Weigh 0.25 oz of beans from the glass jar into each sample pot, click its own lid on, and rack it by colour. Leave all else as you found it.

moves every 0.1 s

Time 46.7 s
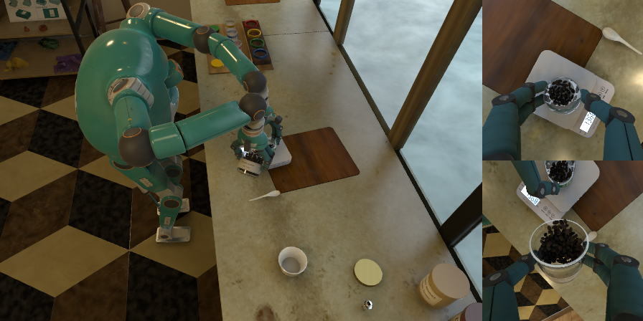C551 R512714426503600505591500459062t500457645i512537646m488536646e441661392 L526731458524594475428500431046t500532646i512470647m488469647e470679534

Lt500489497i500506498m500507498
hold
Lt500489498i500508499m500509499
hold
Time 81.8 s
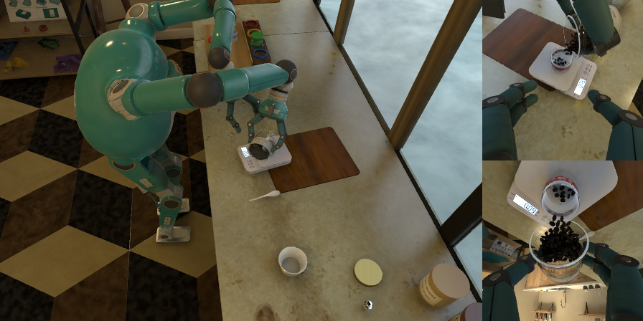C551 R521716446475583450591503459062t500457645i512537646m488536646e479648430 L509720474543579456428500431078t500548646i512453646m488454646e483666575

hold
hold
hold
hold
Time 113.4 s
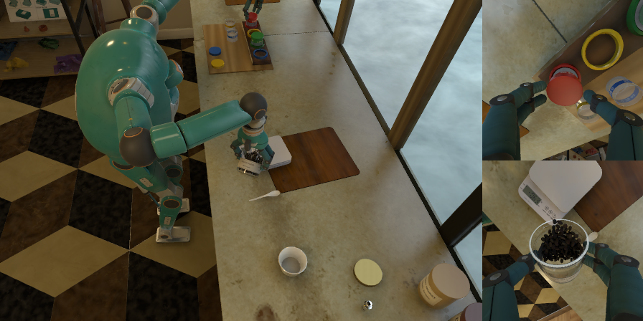C551 R512714426502600505592500460062t500457645i512537646m488536646e441661392 L514722662494599511441505420059t500542644i512466647m488466646e444675651

L488481490495503495500t500508501m500487500
L481486486492504492500t500503501i500492500
L475493481489505490500t500499500
L473497478488505490500
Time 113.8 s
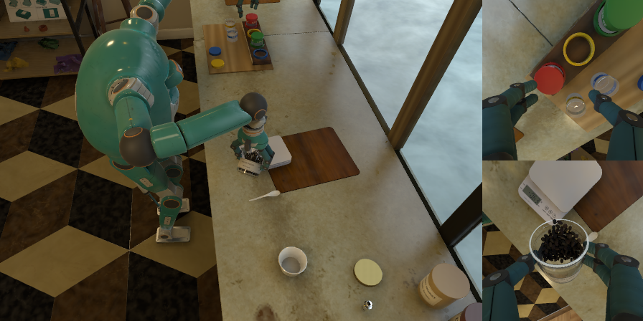C551 R512714426502600505592500460062t500457645i512537646m488536646e441661392 L507716656505600500437503423079t500549645i512453647m488454646e431672656

L472499477487506489500
L473502477487506489500
L473506478487505489500
L476512480488505490500
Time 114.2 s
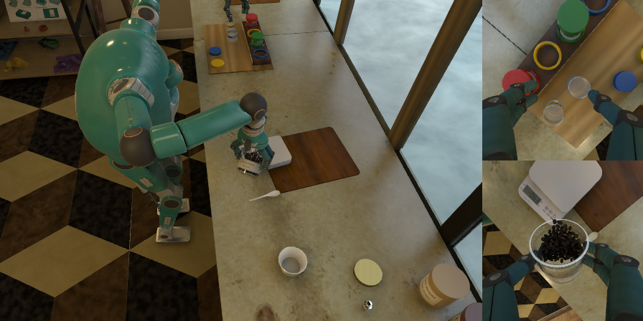C551 R512714426502600505592500460062t500457645i512537646m488536646e441661392 L495717645521596481431501428078t500548645i512453647m488453646e409667659

L479517483490505492500
L487520489494503495500
L494520495497501497500
L498513499
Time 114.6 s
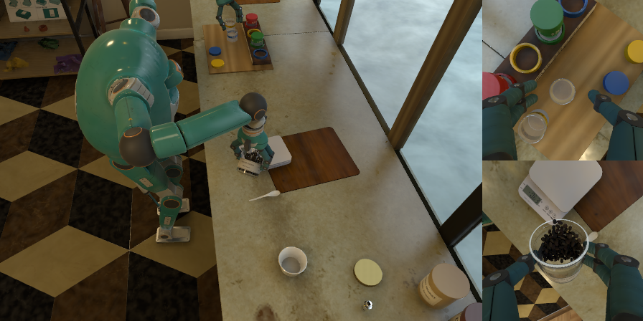C551 R512714426502600505592500460062t500457645i512537646m488536646e441661392 L489725639528592471428500431078t500548645i512453647m488453646e399664657

L499504500499500500500
hold
hold
L501509500t500495500i500504500m500505500
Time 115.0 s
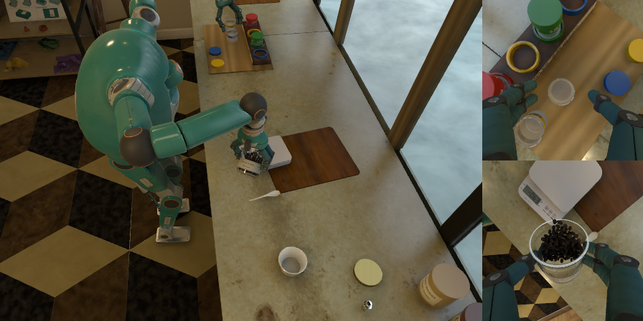C551 R512714426502600505592500460062t500457645i512537646m488536646e441661392 L489726639528591470428500431078t500548645i512453647m488453646e399664657

L502519500t500487500i500512500m500512500
L501521500m500512500
L500518500t500488500i500512500m500512500
L499514500t500489500i500512500m500512500
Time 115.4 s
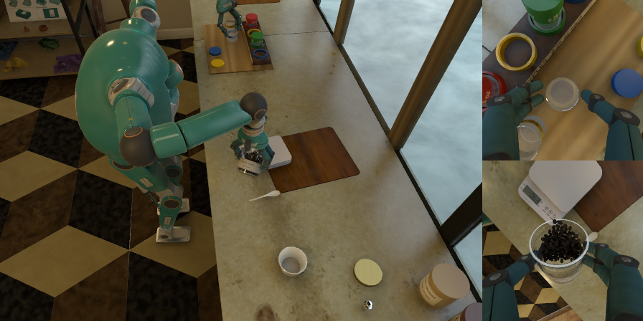C551 R512714426502600505592500460062t500457645i512537646m488536646e442661392 L490734639528591470428500431054t500536645i512464647m488465646e400665658

L500510500t500489500i500512500m500511500
L500505500t500497500i500503500m500502500
Lt500494498i500503498m500504499
Lt500489497i500506498m500507498
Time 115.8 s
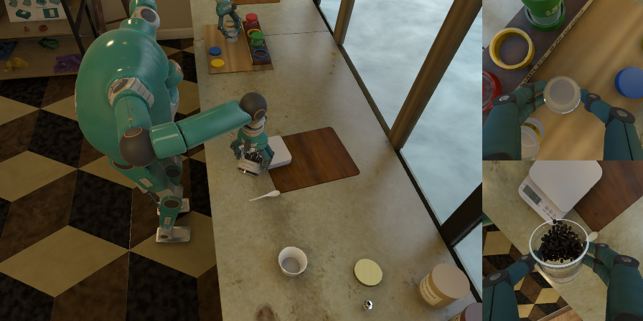C551 R512714426502600505592500460062t500457645i512537646m488536646e441661392 L489736639528591471428500431046t500532646i512469647m488469647e400665658

Li500507498
Lt500489497i500509498m500509498
hold
Lt500489498
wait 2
L500490499
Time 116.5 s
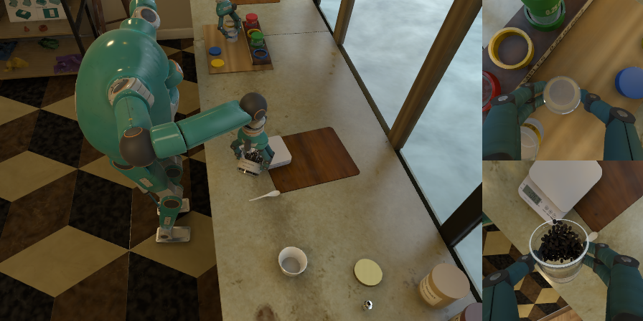C551 R512714426502600505592500460062t500457645i512537646m488536646e442661392 L489736639528591470428500431044t500531645i512470646m488470646e401665658

L501478495
L504469483
L505470469
L507477457
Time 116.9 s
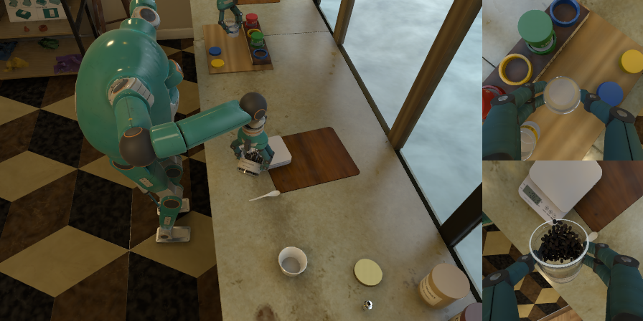C551 R512714426502600505592500460062t500457645i512537646m488536646e441661392 L491724630528591471428500431044t500531645i512470646m488470646e401664658

L509485449
L511493445
L510497445e532509501
L510499445e537507498
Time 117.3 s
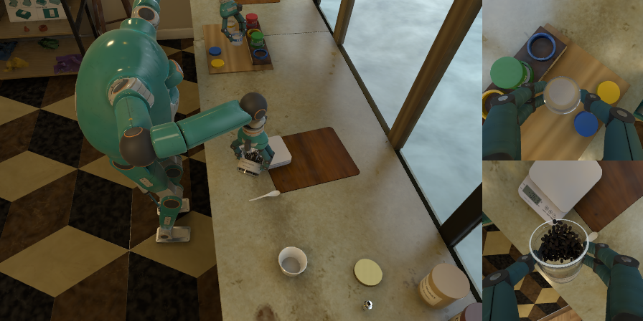C551 R512714426502600505592500460062t500457645i512537646m488536646e442661392 L496721606528592471428500431044t500531645i512470646m488470646e412668659

L510499445
L510500445
L510501444
L510500444499500500500
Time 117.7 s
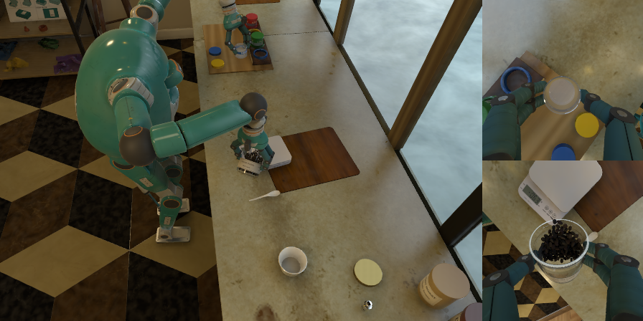C551 R512714426502600505592500460062t500457645i512537646m488536646e442660392 L501721582528592471428500431044t500531645i512470646m488470646e432672655

L510500445e549505478
L510499445e548502473
L509500445e547502469
L510500445e545502464
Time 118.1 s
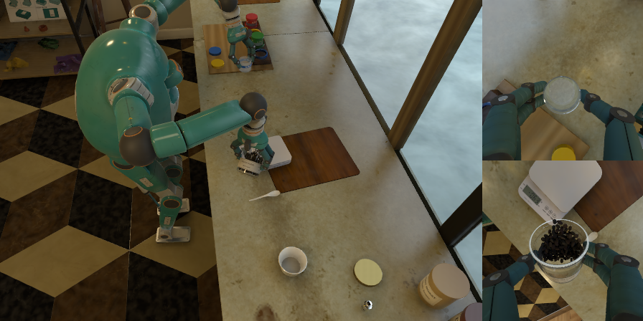C551 R512714426502600505592500460062t500457645i512537646m488536646e441660392 L505721558527592471428500431044t500531645i512470646m488470646e454673644

L510500445e542501460
L510499445e538499457
L509501445e535500455
L509500445e530499453
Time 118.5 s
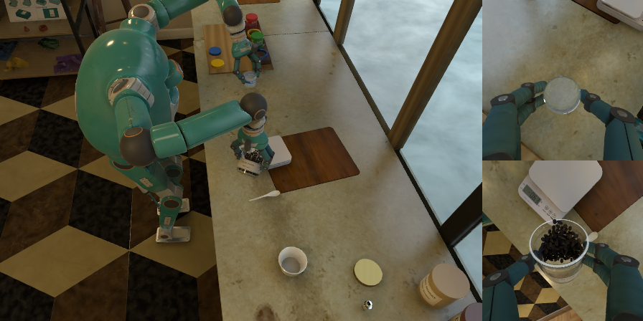C551 R512714426502600505592501460062t500457645i512537646m488536646e442661392 L510721534527592471428500431044t500531645i512470646m488470646e471674625

L510499445e525498451
L510499445e521498450
L509501445e518499449
L509500445
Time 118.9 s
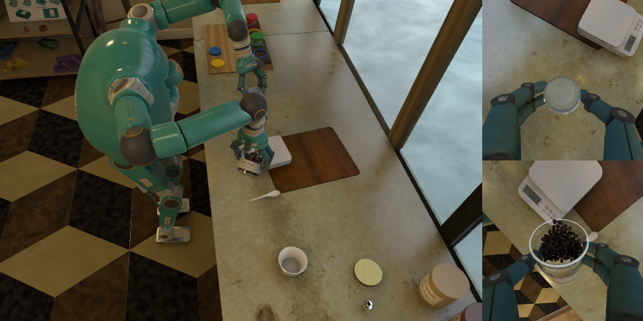C551 R512714426502600505592501460062t500457645i512537646m488536646e442661392 L515721510527592471428500431044t500531645i512470646m488470646e482673603

L510499445
L510500445
L509500445
L509501446
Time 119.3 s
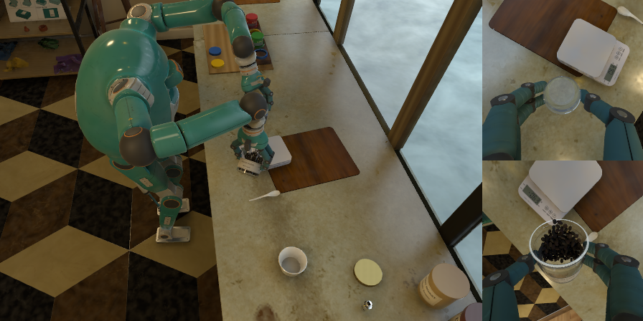C551 R512714426502600505592500460062t500457645i512537646m488536646e442661392 L520721486528592471428500431044t500531645i512470646m488470646e485673578

L509502446
L509505447499500500500t500488497i500508499
L509509449
L508515459
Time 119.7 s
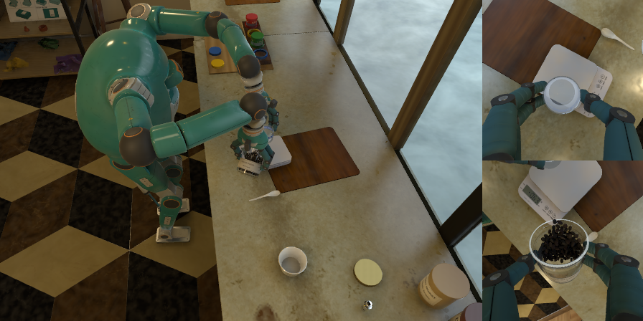C551 R512714426502600505592500460062t500457645i512537646m488536646e442661392 L524724464527592471428500431044t500531645i512469646m488470646e480675552

L506519471
L504519485
L502515494
L501509499
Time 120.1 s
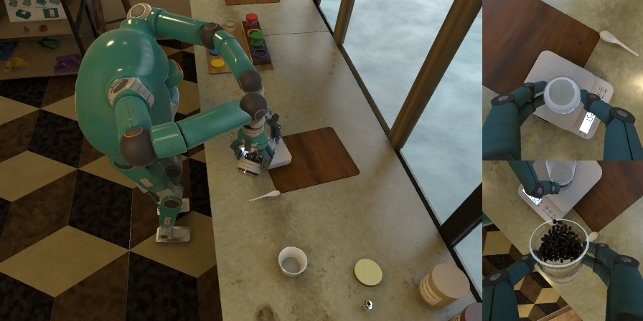C551 R512714426502600505592500460062t500457645i512537646m488536646e442661392 L525731458528591471428500431044t500531645i512470646m488470646e476680542

hold
hold
hold
Lt500491498i500506499m500507499
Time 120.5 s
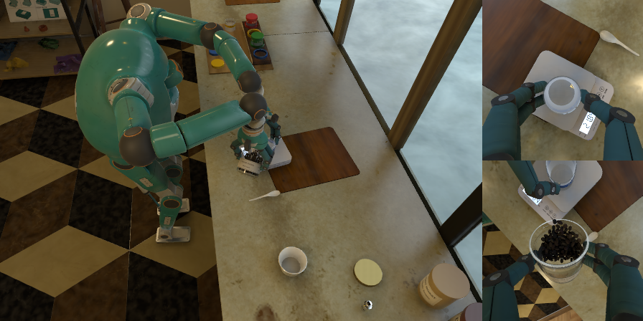C551 R512714426502600505592500460062t500457645i512537646m488536646e441661392 L525731458528591471428500431044t500531645i512470646m488470646e476680542

Lt500497500i500502500m500502500
Lt500501500i500499500m500499500
Lt500502500i500498500m500498500
Lt500503500i500496500m500497500
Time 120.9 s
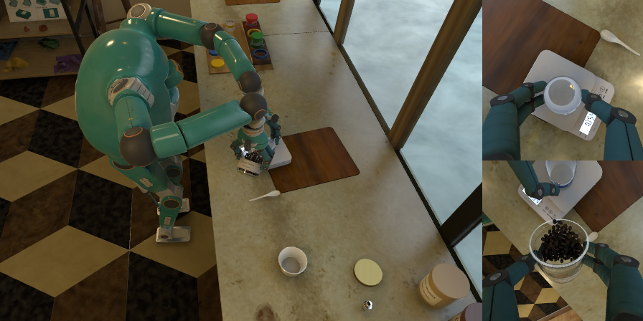C551 R512714426502600505592500460062t500457645i512537646m488536646e442661392 L525732458528591471428500431048t500533645i512468647m488468646e476681542

Lt500504500i500496500m500496500
Lt500512500i500488500m500488500
L500499501t500514500i500487500m500487501
Lt500511500
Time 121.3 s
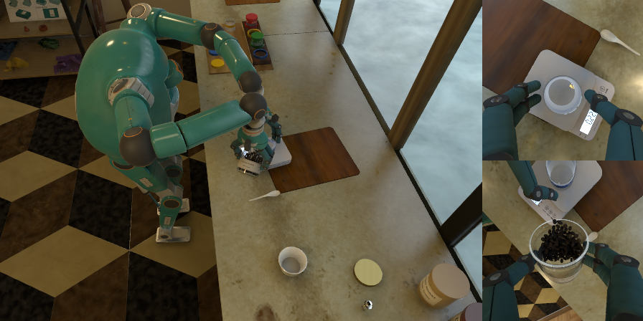C551 R512714426502600505592500460062t500457645i512537646m488536646e441661392 L525731458528591471428500431071t500545646i512457647m488457647e476681542

Lm500494500
hold
hold
hold
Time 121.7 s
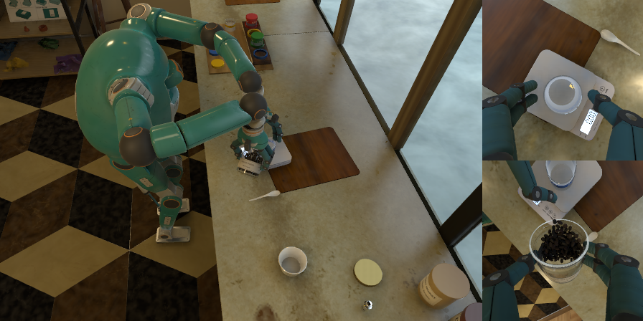C551 R512714426502600505592500460062t500457645i512537646m488536646e441661392 L525731458528591470428500431077t500548646i512454647m488453646e476681542

L500499500
L500497500
L500493500
L500489500
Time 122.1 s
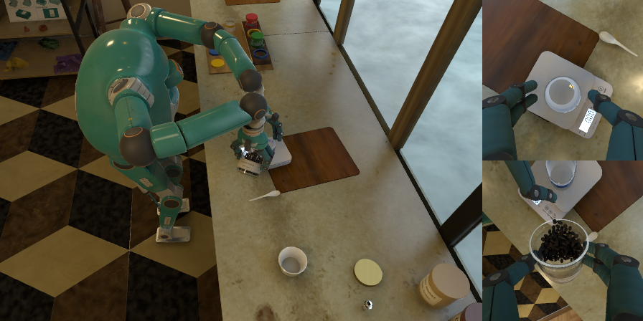C551 R512714426502600505592500460062t500457645i512537646m488536646e441661392 L525729458528591470428500431078t500548646i512454647m488453646e476680542

L500485500
L499482501
L495480505499500498500
R501500501 L490480510497500497500
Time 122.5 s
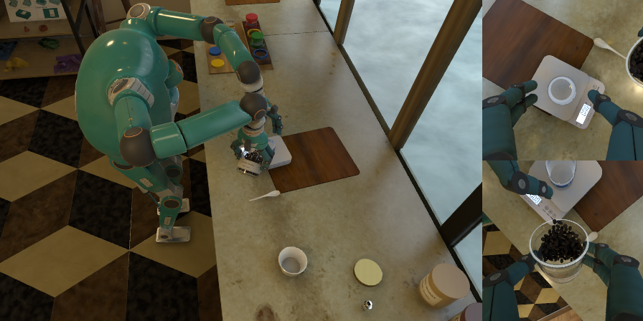C551 R512714426502600505592500460062t500457645i512537646m488536646e441661392 L524721459530590470428500431078t500548646i512454647m488453646e476675544

R504500508499500500500 L485486518495500495500
R507500516497500501500 L480493523493500494500
R510502523495500502500 L478498525493501494500
R514504529493500503500 L477501525493501494500
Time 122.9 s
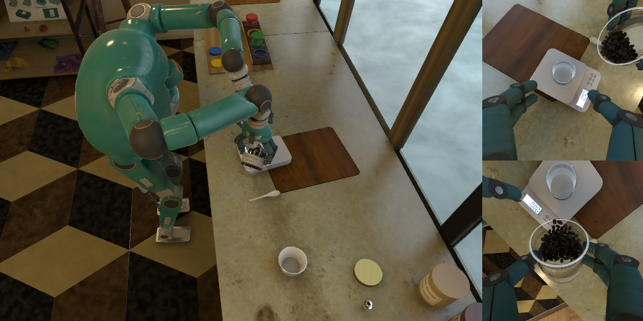C551 R515715433500600499592500460062t500457645i512537646m488536646e447658395 L516719469538584461428501431078t500548646i512454647m488453646e482671563

R514506529492500503500 L478503522493501495500
R511506523492500503500 L482505517495500496500
R507505515494500503500 L488505511497500497500
L494502504
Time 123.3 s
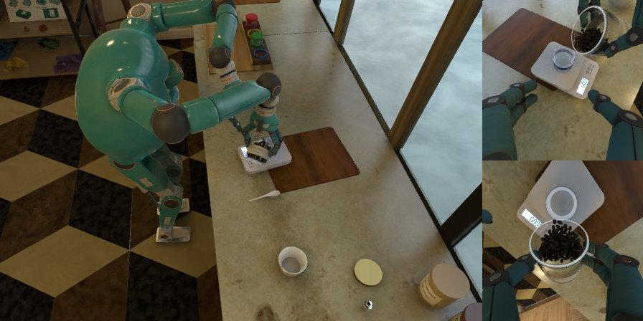C551 R519718442495599489592500460062t500457645i512537646m488536646e460653404 L509720475543579455428500431078t500548646i512454647m488453646e484672575

R501501501 L498501500
hold
hold
hold
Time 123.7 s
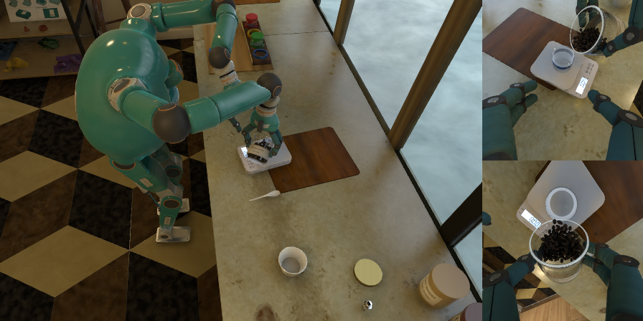C551 R519718442495599489592500460062t500457645i512537646m488536646e460653405 L509720475543579455428500431078t500548646i512454647m488453646e484672576

R503499506494500503500
R506499511487500506500e526488528
R507498511484500508500e529487534
R505497508484501508500
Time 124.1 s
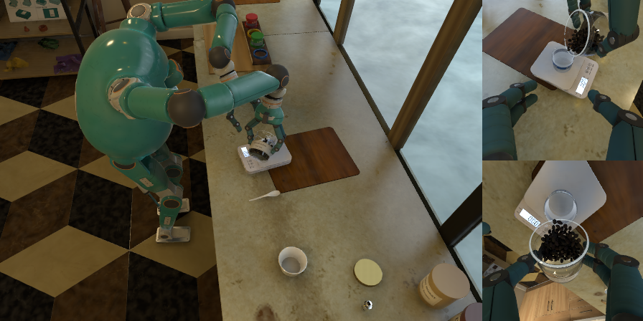C551 R521717446487595471592501460062t500457645i512537646m488536646e468650414 L509720475543579455428500431078t500548646i512454647m488453646e484672575

R502498505485501508500
R502498504485500507500
R503498505485500507500
R503498506485500507500
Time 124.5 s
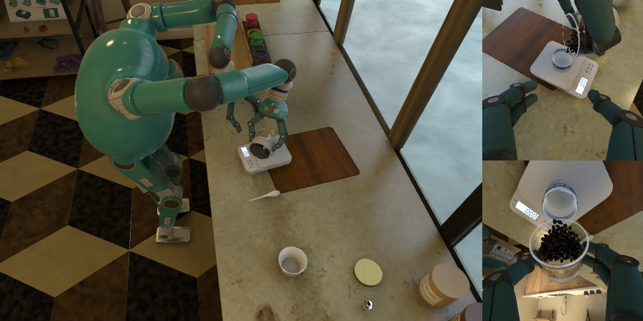C551 R522716447477584451591502459062t500457645i512537646m488536646e478649427 L509720475543579456428500431078t500548646i512454647m488453646e484672575

R502498504491500505500
R501499502495499503500
R503497505486500507500
R506496511475500513500e526508556
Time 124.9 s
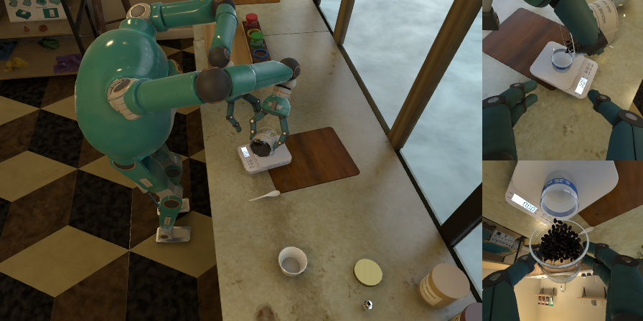C551 R523715449469571436591503459062t500457645i512537646m488536646e484650437 L508720475543579456427500431078t500548646i512454647m488453646e484672575

R504498509485500507500e514499540
R497502496512500493500e484486478
R495500491515500492500e483487471
R500498501491500505500
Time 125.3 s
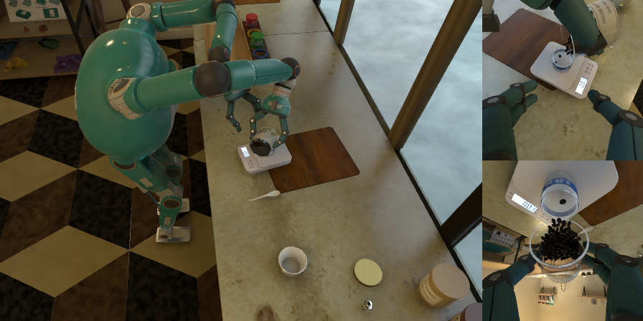C551 R522714448471573438591502459062t500457645i512537646m488536646e483647439 L508720474543579456427501431078t500548646i512454647m488453646e484671576

R504499508486500507500
R501503501510500495500
R495502490523500488500
R493501489515500493500
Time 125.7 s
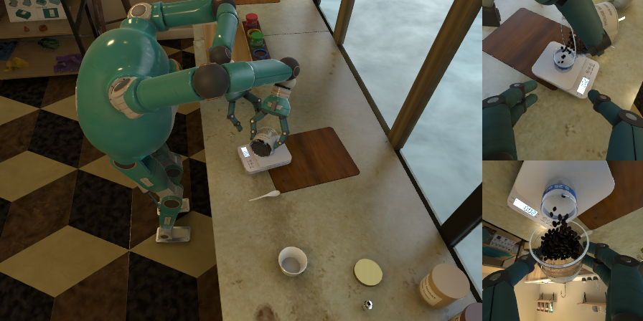C551 R522716448474580445591502459062t500457645i512537646m488536646e482647436 L509720475543579455427500431078t500548646i512454647m488453646e484671576

R497501497
hold
R502499503500500500500
hold
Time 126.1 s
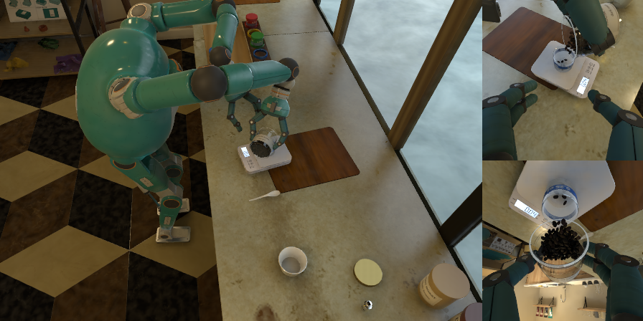C551 R523716448474580446591502459062t500457645i512537646m488536646e481647434 L509720475542579455428500431078t500548646i512454647m488453646e484672576

hold
hold
hold
R505497508483500509500
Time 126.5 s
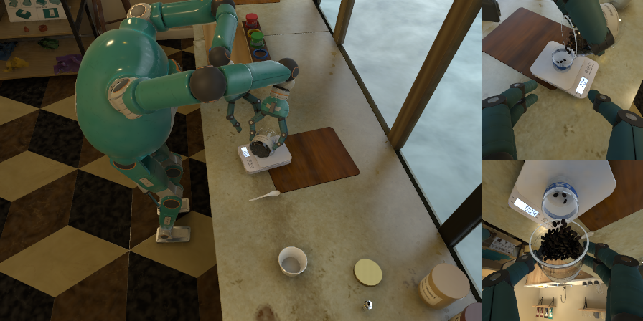C551 R522715448473579445591502459062t500457645i512537646m488536646e480647434 L509720475543579456428500431078t500548646i512454647m488453646e484672575

R507495512471500514500e530513562
R503499506492500504500e508502519
R496501494516500492500e482488467
R497498495504500497500e494495491
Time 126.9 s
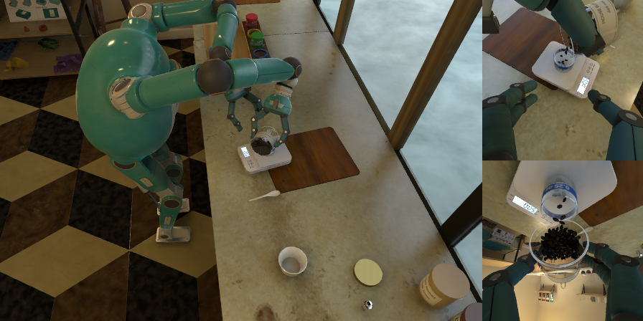C551 R523715449471574439591502459062t500457645i512537646m488536646e484647441 L509720475543579455427500431078t500548646i512454647m488453646e484672576

R502497505483500508500e517511536
R503501506496500503500e505503510
R498504495520500490500
R493500488521500489500
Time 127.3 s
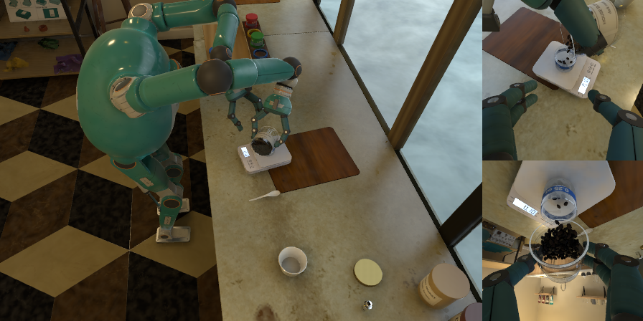C551 R523715449473578443591502459062t500457645i512537646m488536646e483647440 L509720476543579455428500431078t500548646i512454647m488453646e484672576

hold
hold
hold
hold
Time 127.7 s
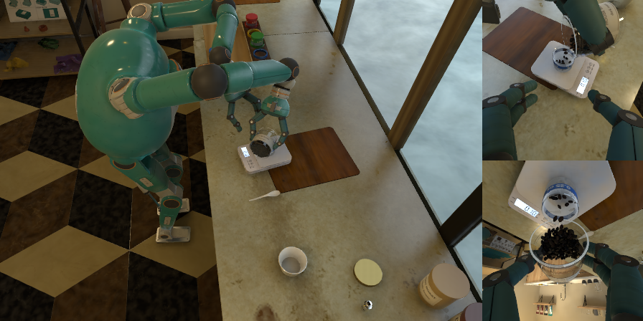C551 R523716449474579445591502460062t500457645i512537646m488536646e481646435 L509720476542579455428500431078t500548646i512454647m488453646e484672576

hold
R498499498
hold
hold
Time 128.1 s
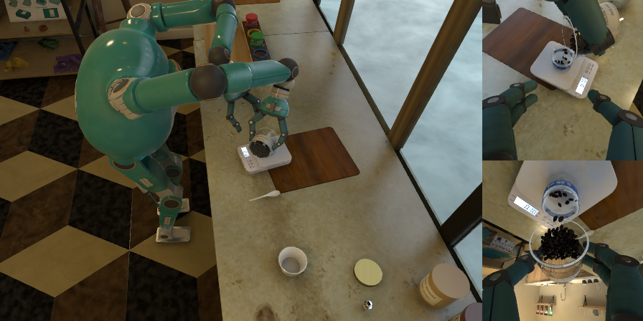C551 R522716448474579445591502459062t500457645i512537646m488536646e481646435 L509720475543579455428500431078t500548646i512454647m488453646e484672575

hold
hold
R503497506484500508500
R506495511473500513500
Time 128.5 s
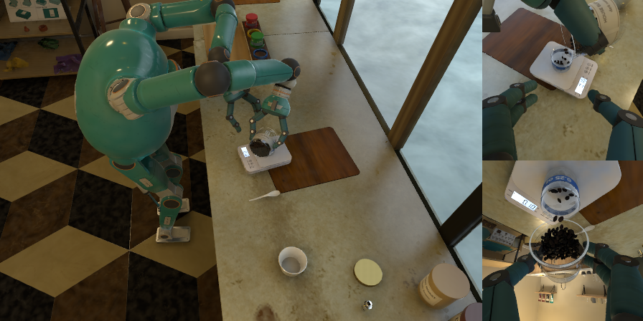C551 R522715449469569434591503459062t500457645i512537646m488536646e483647440 L508720474543579456427500431078t500548646i512454647m488453646e484672576

R503499506492500503500
R497501495515500492500
R497499496504500498500e495495494
R502498505485500508500e515508535
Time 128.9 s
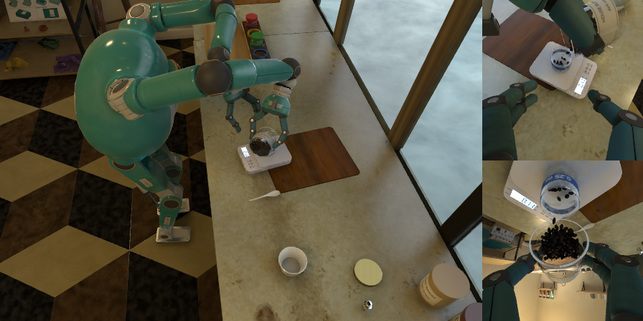C551 R522714449468568434591502459062t500457645i512537646m488536646e484647442 L508720474543579456427501431078t500548646i512454647m488453646e484671576

R503501505496500502500
R498502495518500491500
R493500489519500490500
hold
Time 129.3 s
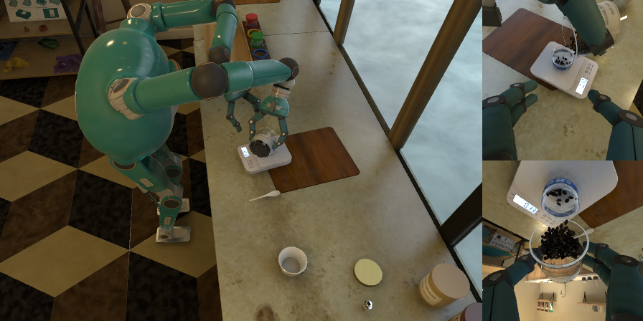C551 R521715447474579444591502459062t500457645i512537646m488536646e481646436 L508720474543579455427500431078t500548646i512454647m488453646e484672576

hold
hold
hold
R499499499
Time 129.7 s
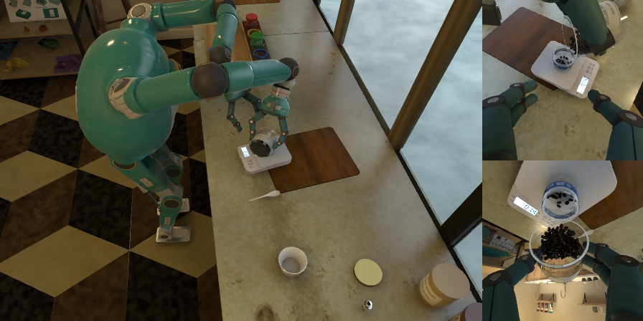C551 R522715448473578444591502459062t500457645i512537646m488536646e481646436 L509720475542579455428500431078t500548646i512454647m488453646e484672576

hold
hold
hold
hold
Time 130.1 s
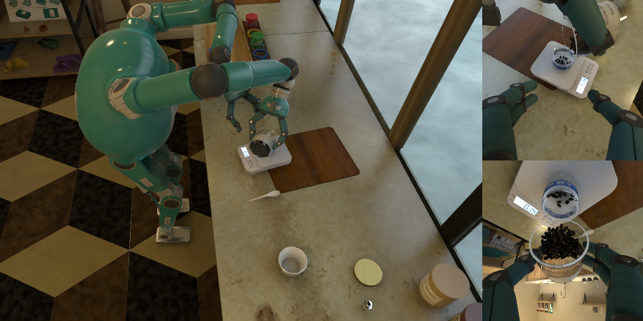C551 R522715448473578444591502459062t500457645i512537646m488536646e481646436 L509720475542579455428500431078t500548646i512454647m488453646e484672576

R500499501498500501500
R504497506483500509500
R507496512473500514500e528515560
R503499505493500503500e506499520
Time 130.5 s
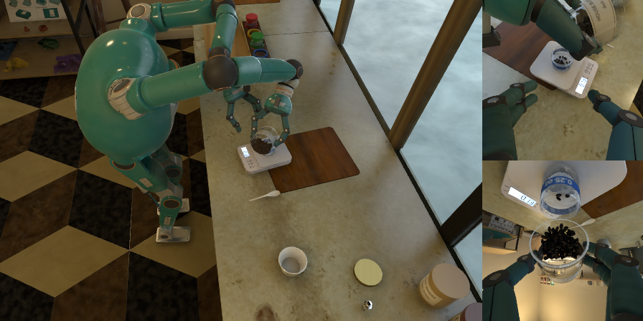C551 R524714451466560428591503459062t500457645i512537646m488536646e487650449 L509720475542579455428500431078t500548646i512454647m488453646e484672575

R496501492519500490500
R492502488521500490500
R495501495509500495500
R501501502502500499500
